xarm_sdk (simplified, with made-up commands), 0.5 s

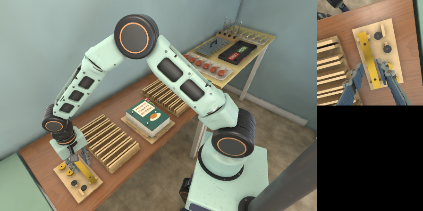R 534 137 47, 0 0 -100, 36 93 0, 38. Base. Camera 122 378 744, 24 -68 -69, -93 -36 2
arm.set_servo_cartesian([533.5, 136.7, 47.5, 179.9, 0.1, 158.7])
arm.set_gripper_position(234)
base.move(0.0, 0.0, 0.0)

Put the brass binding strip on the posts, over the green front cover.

arm.set_servo_cartesian([533.2, 137.0, 32.5, 179.5, 0.2, 158.7])
